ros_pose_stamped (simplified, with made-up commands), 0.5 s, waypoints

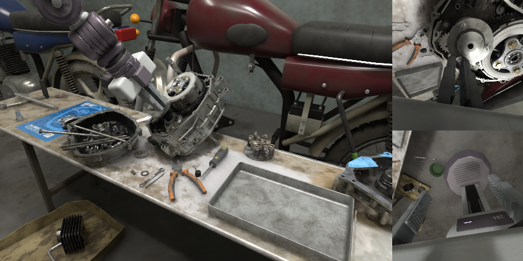R 306 43 493, 0 0 -100, 0 -100 0, 104. L 378 612 152, 59 10 -80, 62 58 53, 9. Camera 288 14 406, 25 85 -47, 96 -29 0
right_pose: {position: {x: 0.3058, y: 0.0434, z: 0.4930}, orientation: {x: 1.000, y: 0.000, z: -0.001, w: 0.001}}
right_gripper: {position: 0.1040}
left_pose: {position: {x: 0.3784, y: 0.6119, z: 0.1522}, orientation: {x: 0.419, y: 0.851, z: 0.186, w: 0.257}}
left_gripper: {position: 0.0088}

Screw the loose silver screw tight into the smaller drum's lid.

right_pose: {position: {x: 0.3058, y: 0.0434, z: 0.4931}, orientation: {x: 1.000, y: 0.001, z: -0.001, w: 0.001}}
left_pose: {position: {x: 0.3757, y: 0.6107, z: 0.1498}, orientation: {x: 0.614, y: 0.723, z: 0.243, w: 0.203}}
left_gripper: {position: 0.0000}
